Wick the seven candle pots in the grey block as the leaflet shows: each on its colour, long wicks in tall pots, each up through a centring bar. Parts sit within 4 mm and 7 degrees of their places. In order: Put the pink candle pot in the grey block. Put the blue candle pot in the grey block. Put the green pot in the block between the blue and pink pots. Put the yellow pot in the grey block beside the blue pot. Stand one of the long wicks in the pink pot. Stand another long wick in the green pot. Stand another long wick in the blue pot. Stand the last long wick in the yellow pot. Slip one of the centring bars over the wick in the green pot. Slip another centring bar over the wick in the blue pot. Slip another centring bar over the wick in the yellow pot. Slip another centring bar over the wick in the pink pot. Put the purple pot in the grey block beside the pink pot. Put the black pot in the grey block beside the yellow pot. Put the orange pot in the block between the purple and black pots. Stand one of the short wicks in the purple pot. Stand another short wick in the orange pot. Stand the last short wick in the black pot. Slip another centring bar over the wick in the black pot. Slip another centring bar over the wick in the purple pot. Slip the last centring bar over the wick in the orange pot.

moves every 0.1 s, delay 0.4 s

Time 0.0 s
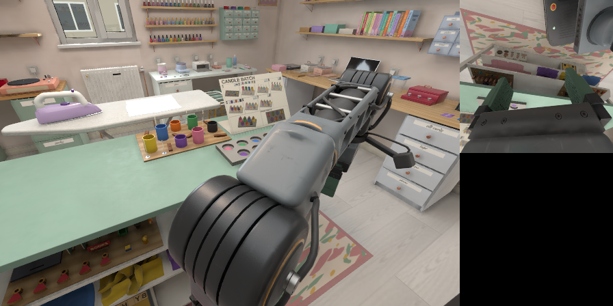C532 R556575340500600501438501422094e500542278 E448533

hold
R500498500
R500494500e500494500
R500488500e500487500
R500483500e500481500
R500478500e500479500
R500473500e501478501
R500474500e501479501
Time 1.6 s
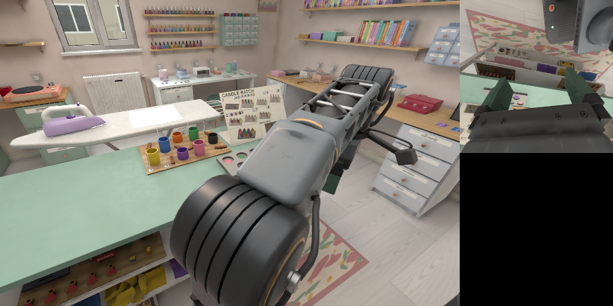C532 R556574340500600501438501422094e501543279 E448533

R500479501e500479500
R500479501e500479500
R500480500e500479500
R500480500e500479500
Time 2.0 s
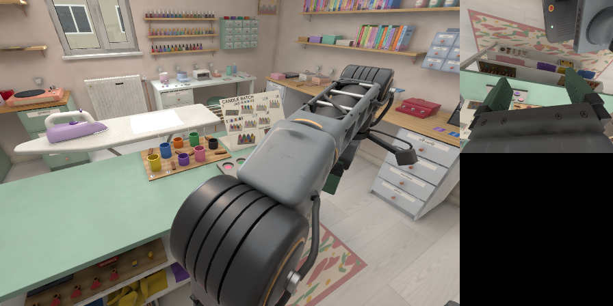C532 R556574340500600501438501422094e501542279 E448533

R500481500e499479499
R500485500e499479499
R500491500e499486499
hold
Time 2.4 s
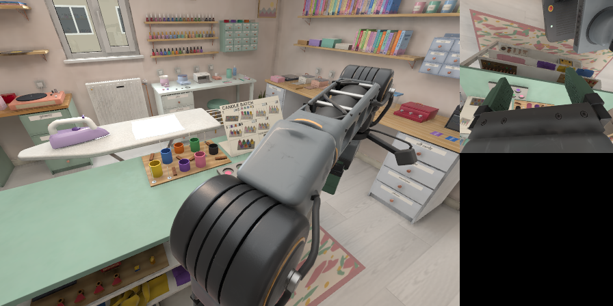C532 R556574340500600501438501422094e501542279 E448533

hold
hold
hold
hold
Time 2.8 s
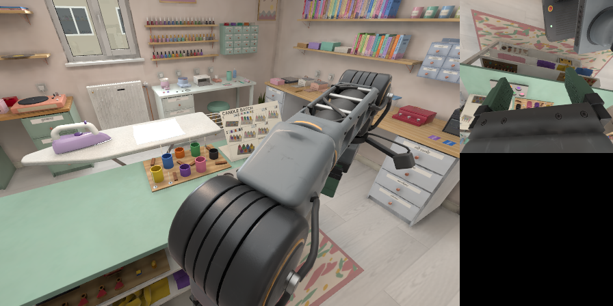C532 R556576341500600501438501422094e501542278 E448533

E512507
E538523
E569541
E589553
E588552
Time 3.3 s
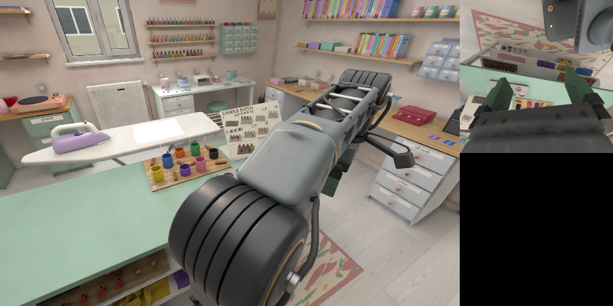C532 R557575340500600501437501422094e501542278 E449533

E564538
hold
hold
hold
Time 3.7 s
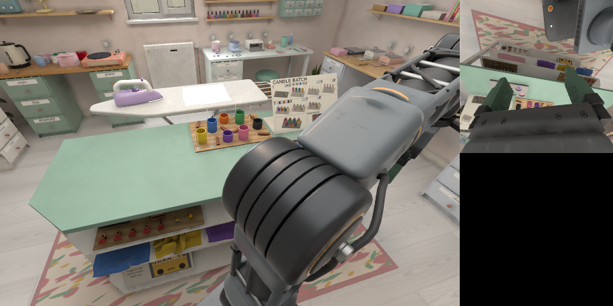C543 R589571318501600501416501446094e517538277 E467544

hold
hold
hold
hold
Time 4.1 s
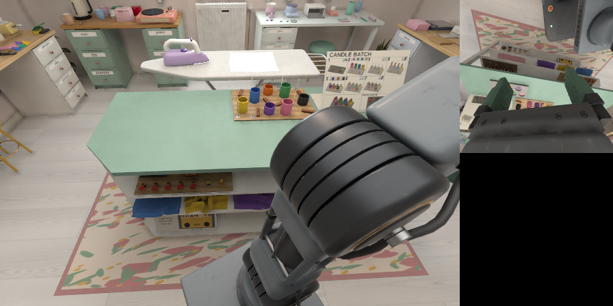C548 R600570306501600501410501457094e523536275 E474548

B500500498
B500500492
B500500484
B500500476
B500500469
B500500462
B500500456
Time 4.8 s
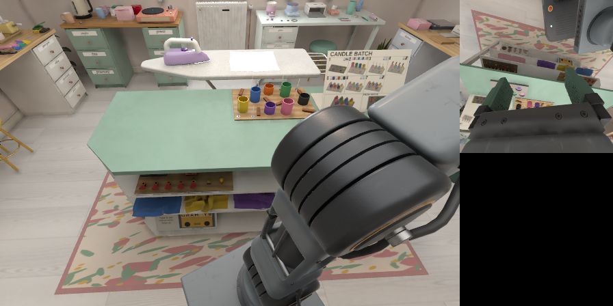C548 R600570306501600501410501457094e523536275 E474548

R500500499 B500500450
B500500444
B500500438
B500500433
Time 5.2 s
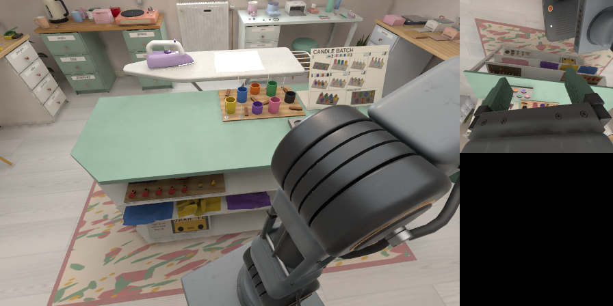C548 R600570306501600501410501457094e523536275 E474548

B500500429
B500500426
B500500422
B500500419
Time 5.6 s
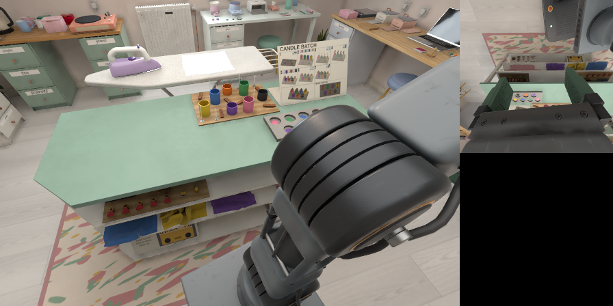C548 R600570306501600501410501457094e523536275 E474548

B500500417
B500500415
B500500414
B500500414
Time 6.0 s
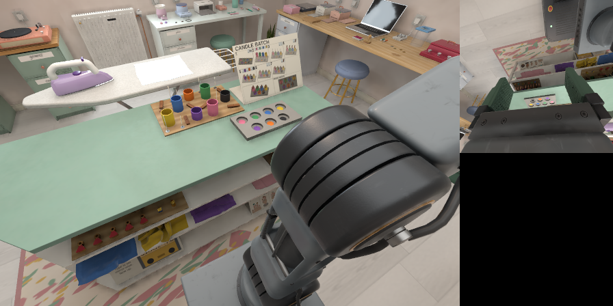C548 R600570306501600501410501457094e523536275 E474548

B500500415
B500500416
B500500417
B500500420
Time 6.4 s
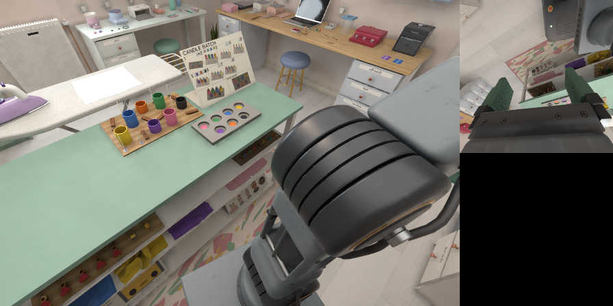C548 R600570306501600501410501457094e523536275 E474548

B500500423
B500500427
B500500431
B500500437
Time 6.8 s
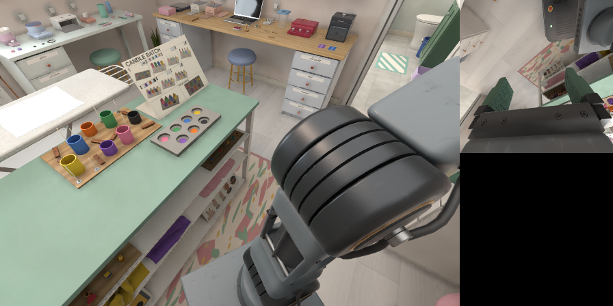C548 R600570306501600501410501457094e523536275 E474548

B500500442
B500500447
B500500453
B500500460
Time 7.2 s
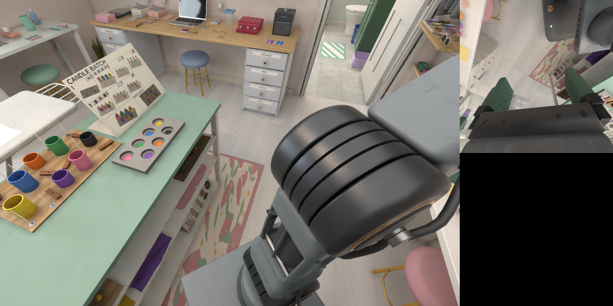C548 R600570306501600501410501457094e523536275 E474548

B500500467
B500500474
B500500481
R500499501 B500500489
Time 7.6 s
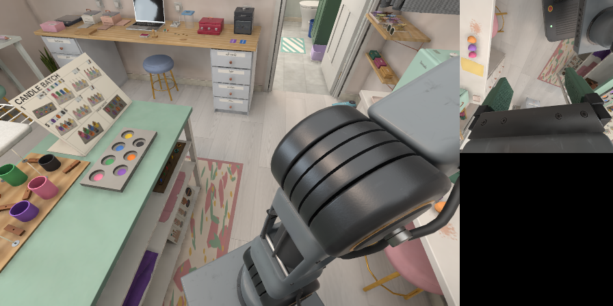C548 R600570306501600501410501457094e523536275 E474548

B501500497
B504500508
B509500521
R499500501 B515501535
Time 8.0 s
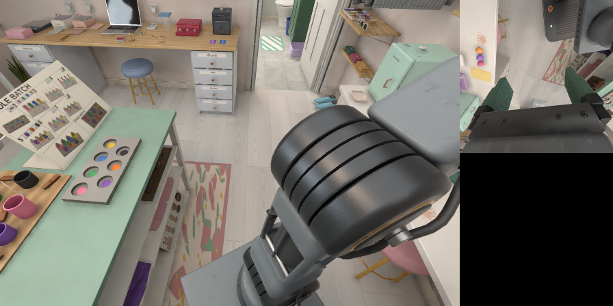C548 R600569306501600501410501457094e523536275 E474548

B522501547
B527501557
R499500502 B531502565
B533502572
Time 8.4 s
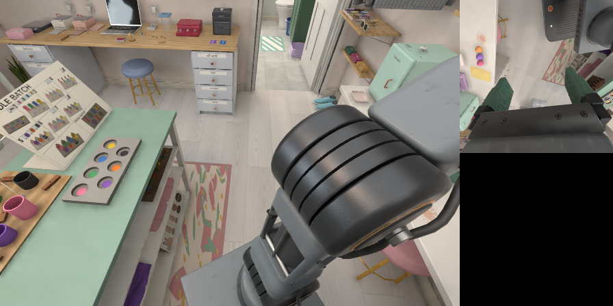C548 R600569306501600501410501457094e522536276 E474548

B535503575
B537503576
B536503574
B534502569
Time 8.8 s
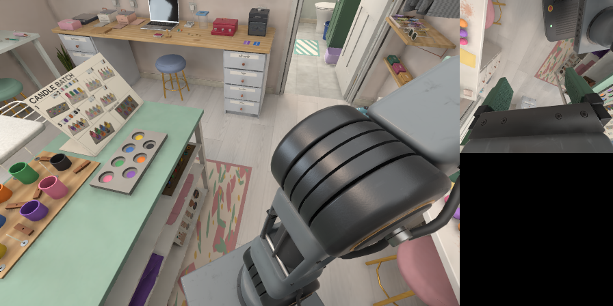C548 R599569307501600501410501457094e521536276 E474548

R500500499 B531502564
B528502557
B523501548
R500500499 B517501534
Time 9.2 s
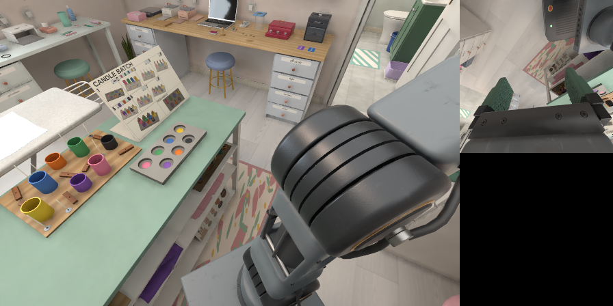C548 R599569307501600501410501457094e522536276 E474548

B510501521
B504500510
R501500499
hold
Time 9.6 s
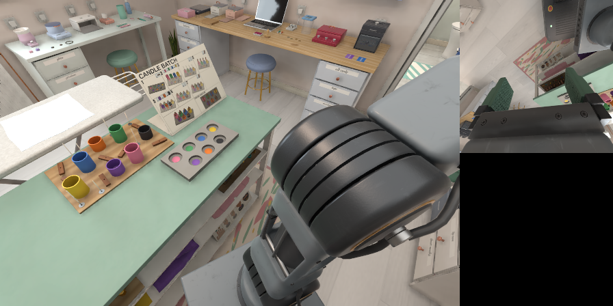C548 R599570307501600500410501457094e522536275 E474548

R500500500
hold
hold
B502500504
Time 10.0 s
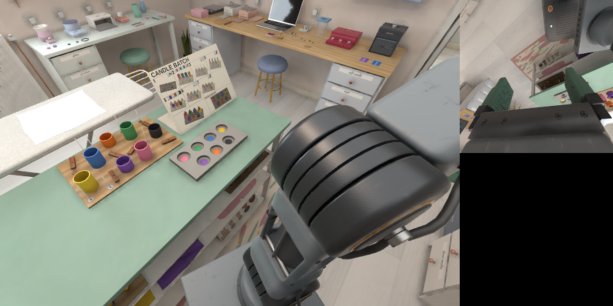C548 R599570307501600501410501457094e523536275 E474548

B508500515
B516500531
R499500502 B523501547
B529502559
B534502566
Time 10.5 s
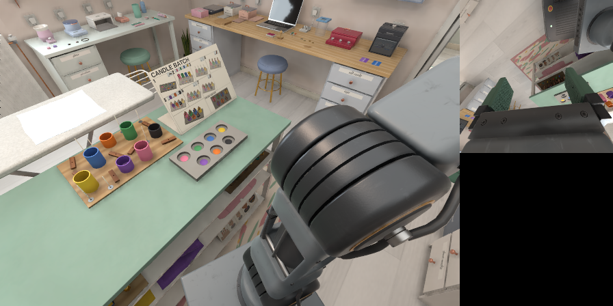C548 R599570306501600501410501457094e522536276 E474548

R499500501 B535502568
B534502567
B532502562
B527501552
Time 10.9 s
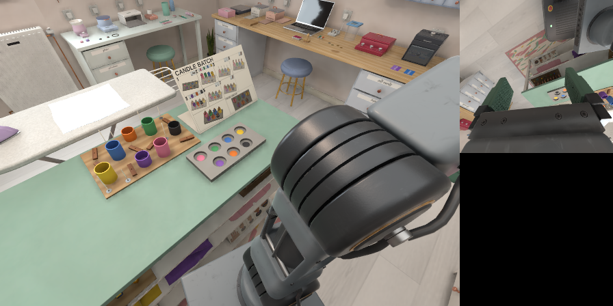C548 R599570307500600501410501457094e521536277 E474548

B520501538
B512500523
hold
R501500499
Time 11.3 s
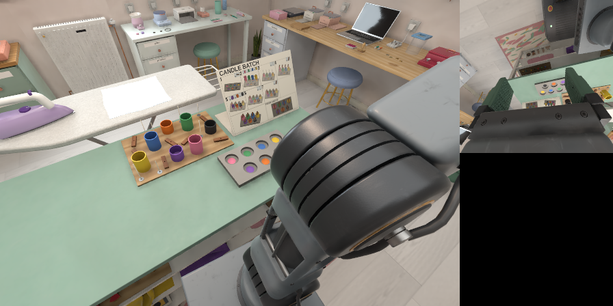C548 R599570307501600501410501457094e522536276 E474548

hold
hold
hold
hold
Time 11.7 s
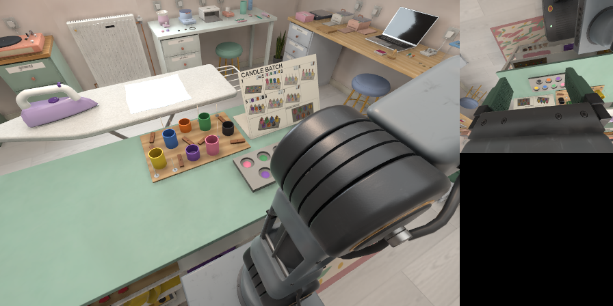C548 R599570307501600500410501457094e523536275 E474548

R491505508499504500478
R480511516497509500500
R470515524496514499500
R465518528496517499500
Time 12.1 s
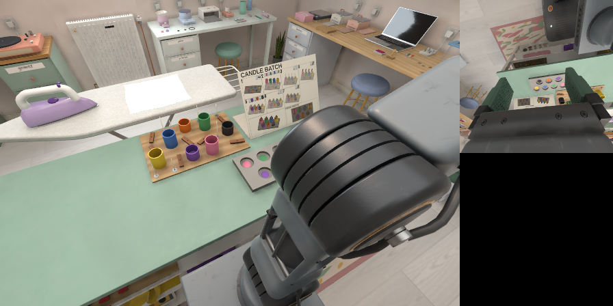C548 R599570307501600501410501457094e523536275 E474548

R462519531496518499500
R462520531496518499500
R462520531496518499500
R462520531496518500500
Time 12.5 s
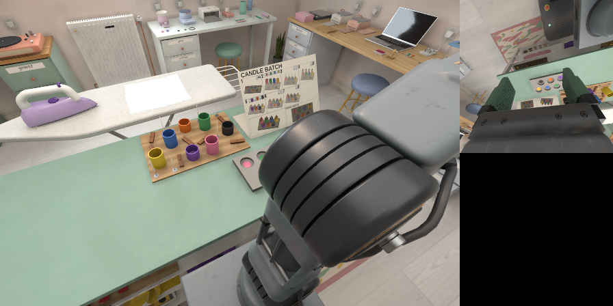C548 R588576316501600495403500475073e518536272 E474548

R462520531496518500500
R462520532496518501500
R462520532496518501500
R461521532496518502500
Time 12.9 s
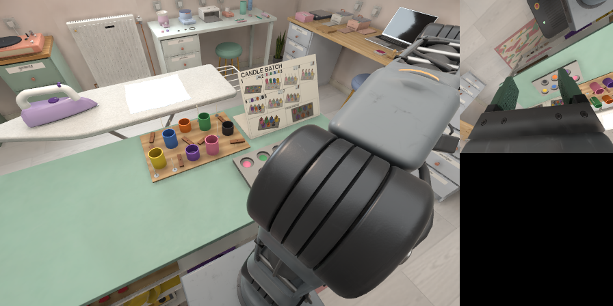C548 R574583328501599490400501498072e518537270 E474548

R461521532496518502500
R461520532496518502500
R461520532496518502500
R461520532497519503500
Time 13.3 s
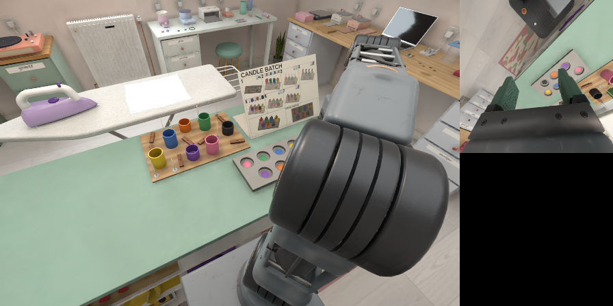C548 R558592341497599483403501524072e523536275 E474548

R461521532497519503500
R461520532497518503500
R461520533497518503500
R460521533498519504500
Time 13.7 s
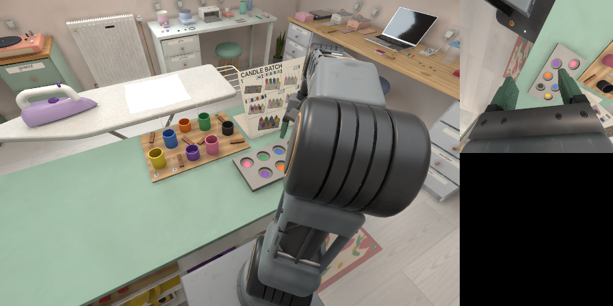C548 R539602356488597479415501552072e526537287 E474548

R461521533498519504500
R461520533498518504500
R461520534498518504500
R461520534499518504500
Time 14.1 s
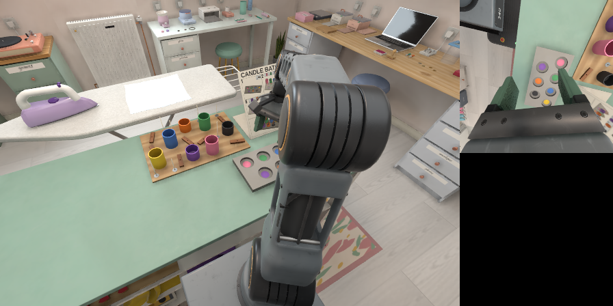C548 R524609368480595478429501571072e525540300 E474548

R461520534499519505500
R461520534499519505500
R461521534499518505500
R461521534500518505500
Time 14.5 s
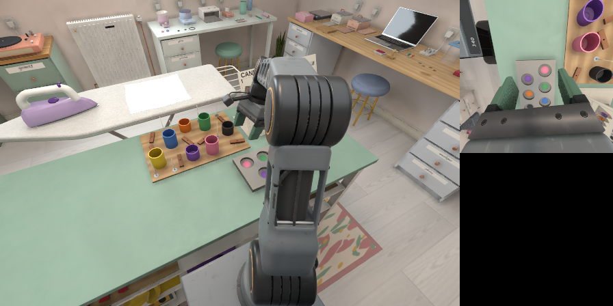C548 R507618382469593481451501587072e522546313 E474548

R463523533500518505500
R467524530500516504500
R478525521501511503500
R490523511501506502500
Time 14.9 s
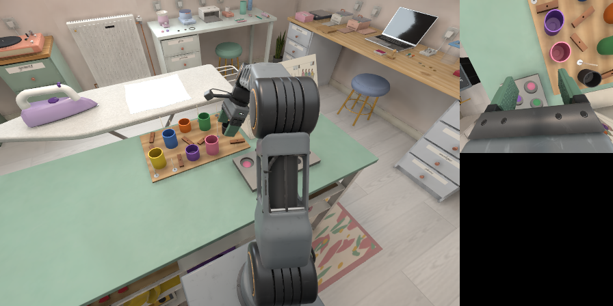C548 R490627396459591489475501597072e518554324 E474548

R498514504
hold
hold
hold
